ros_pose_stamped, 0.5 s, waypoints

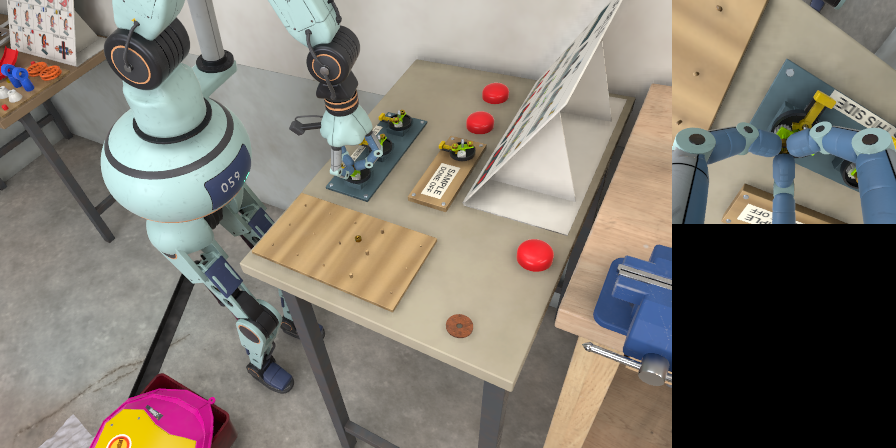R 351 61 40, -1 0 -100, 3 100 0, 7, tips 0 -11 132, 10 6 132, -10 6 132. Base. Camera 820 -603 744, -44 54 -72, 86 49 -16
pose: {position: {x: 0.3509, y: 0.0615, z: 0.0398}, orientation: {x: -0.013, y: -1.000, z: -0.002, w: 0.004}}
gripper: {position: 0.0066}
thumb: {thumb_x: 0.0000, thumb_y: -0.0111, thumb_z: 0.1317}
index: {index_x: 0.0099, index_y: 0.0058, index_z: 0.1317}
middle: {middle_x: -0.0099, middle_y: 0.0056, middle_z: 0.1316}
base: {forward: 0.0000, left: 0.0000, turn_left: 0.000}

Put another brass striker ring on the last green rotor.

pose: {position: {x: 0.3508, y: 0.0614, z: 0.0305}, orientation: {x: -0.013, y: -1.000, z: -0.002, w: 0.004}}
gripper: {position: 0.0000}
thumb: {thumb_x: 0.0000, thumb_y: -0.0008, thumb_z: 0.1238}
index: {index_x: -0.0050, index_y: -0.0026, index_z: 0.1196}
middle: {middle_x: 0.0041, middle_y: -0.0014, middle_z: 0.1206}
